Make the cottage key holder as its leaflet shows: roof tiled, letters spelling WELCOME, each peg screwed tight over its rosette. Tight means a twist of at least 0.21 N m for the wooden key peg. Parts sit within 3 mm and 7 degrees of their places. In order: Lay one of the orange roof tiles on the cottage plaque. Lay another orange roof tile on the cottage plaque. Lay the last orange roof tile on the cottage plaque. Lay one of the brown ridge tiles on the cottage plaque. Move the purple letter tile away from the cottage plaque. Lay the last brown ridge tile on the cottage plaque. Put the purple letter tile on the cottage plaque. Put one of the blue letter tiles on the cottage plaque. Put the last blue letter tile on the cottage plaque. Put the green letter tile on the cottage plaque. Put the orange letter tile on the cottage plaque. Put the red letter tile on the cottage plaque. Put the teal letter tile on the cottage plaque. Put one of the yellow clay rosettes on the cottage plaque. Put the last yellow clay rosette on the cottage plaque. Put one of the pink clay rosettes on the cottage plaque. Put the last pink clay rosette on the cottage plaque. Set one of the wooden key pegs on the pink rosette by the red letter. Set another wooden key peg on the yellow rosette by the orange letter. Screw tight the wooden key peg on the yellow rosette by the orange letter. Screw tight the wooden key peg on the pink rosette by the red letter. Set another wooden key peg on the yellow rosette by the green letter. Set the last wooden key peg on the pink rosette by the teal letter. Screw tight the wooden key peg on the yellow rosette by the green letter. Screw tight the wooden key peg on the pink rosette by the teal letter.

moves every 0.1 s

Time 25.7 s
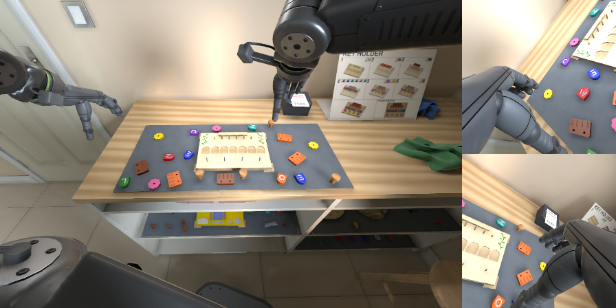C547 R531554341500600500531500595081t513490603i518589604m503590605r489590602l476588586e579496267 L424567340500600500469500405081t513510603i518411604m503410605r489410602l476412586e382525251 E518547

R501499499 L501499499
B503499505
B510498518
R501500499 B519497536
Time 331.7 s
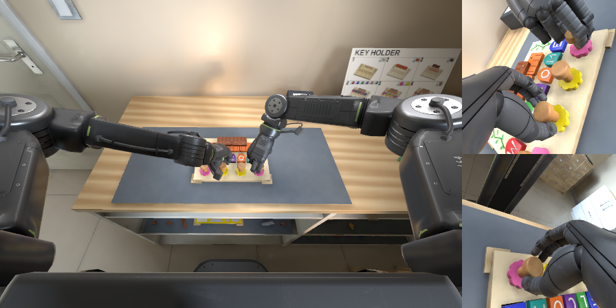C554 R528625330499600500447500415029t513518604i520560605m505560606r491535554l482534548e589555306 L496625331500600500442500419030t513482605i520440605m505440605r492466555l482467550e412554304 E500554

Rr500499501l500500501 L501499499
L500500499500499500500l500500501
hold
Rr500499501l501500501
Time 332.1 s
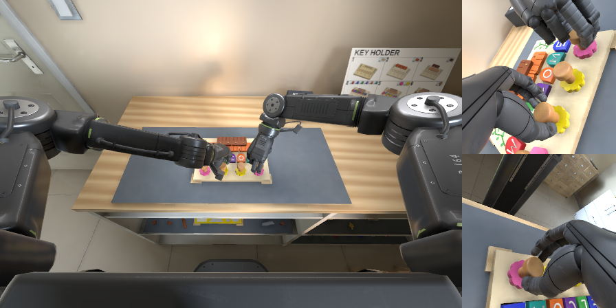C554 R528625330500600500449500414029t513518604i520560605m505560606r491534555l482533549e588554306 L496625331500600500444500417029t513482605i520440605m505440605r492466555l482467550e412554304 E500554

R500499499501502500500t500505500i500496500m500494500l501499501 L500499499500502500500t499493499i500505500m501504500
R500499499501504500500 L500499499500504500500
R500499499501516500500t500505500i500496500m500494500e512498494 L500499499499515501500i500505500m500504501
R500500499501535500500t500499500i500496500m500499499 L499500498499532501500t500499500i500501500m499500500
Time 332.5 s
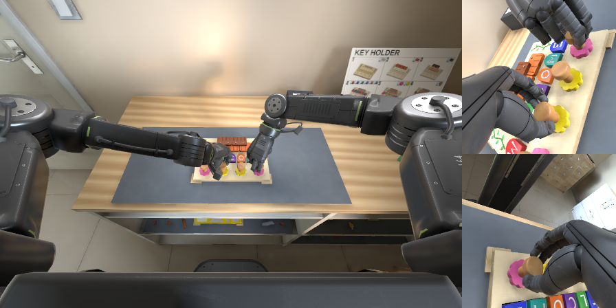C554 R528624330501600501441501419023t513520605i520556605m505555606r491533556l482533550e589554306 L496625331499600500437499423023t513479605i520443606m505443606r492466555l482467550e412553304 E500554

R501500499500549500500i500496500e533494482 L499500498499545501500t500494499i499503499m500502499l501500499e503462502
R501500499500553501500t500503499i499500500m500497499 L499500498499548500500t501489497i499506498m500505498r500500498l501500498e512458505
R501499499500547502500t501509498i499498499m500494498r500501499l500500499 L499498499500543499500t501487497i499508498m500507498e516461506
R500499499500538502500t501514497i499495499m500491498r500500497l500500498 L499498500500533498500t501489497i499508498m500508497r500500497l500500498e511479504
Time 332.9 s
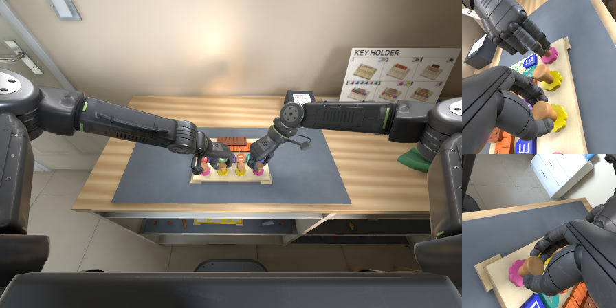C554 R527625330501600500408501462022t512522604i520556605m506556606r491534555l482533549e599552300 L495625330498600499407498463021t512476604i520443605m505442605r492466553l482467549e413542305 E500554

R500499499500532501500t501514497i499493498m499490497l501500498 L500498501501528499500t502490497l500500498
R500499499500531500500l501500498 L500499500500528499500r500500498
R500499499500534500500t501511498i499495499m500492497r500500498l501500498e508481493 L500498499500532499500t500490497r500500498l501500498
R500500500501539500500t502512497m500491497r500500498e506476494 L500498498499536499500
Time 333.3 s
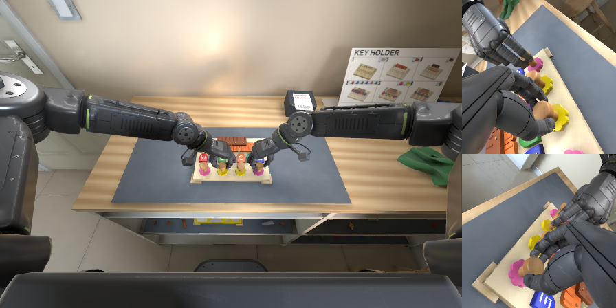C554 R528625331501600500400501498021t512522605i520556605m505555606r492533552l483533547e604548296 L495625331499600500400499495021t514477604i520443605m505443605r492466551l483467546e414544305 E500554

R500500499500538501500t502513496i499494498m500491496r500500498l500500498e504477495 L500498498499536499500m500506498r499500498l500500498
R500499499500534501500r500500498l500500498e503485496 L500498498500532499500
R500500498500530501500t500513497r500500498e506497495 L500498499500528499500t499489497r500499498l500500498
R500499498500529500500 L500498499500527499500
